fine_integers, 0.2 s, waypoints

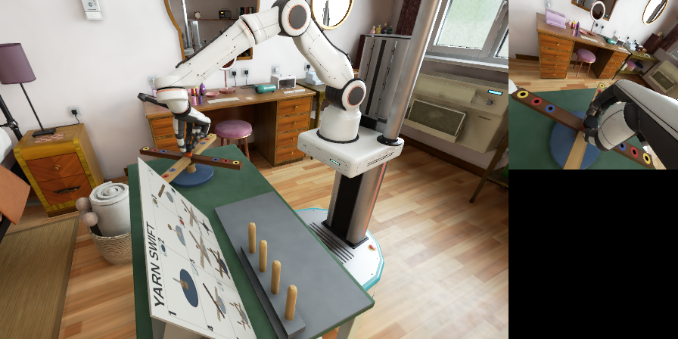R 619 -265 141, 12 -13 -98, -77 -63 -1, 28, tips 21 42 176, 34 91 177, 8 92 177, -14 61 79, -31 59 72. Base. Camera 882 619 577, -47 -71 -53, -84 55 0
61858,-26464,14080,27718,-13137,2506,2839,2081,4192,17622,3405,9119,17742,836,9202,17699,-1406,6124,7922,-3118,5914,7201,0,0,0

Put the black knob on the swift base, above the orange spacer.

61749,-26399,13897,27708,-13165,2490,1352,2185,5393,17322,3306,8518,17542,836,8599,17496,-1426,6163,7889,-3060,5911,7204,28,-46,-1
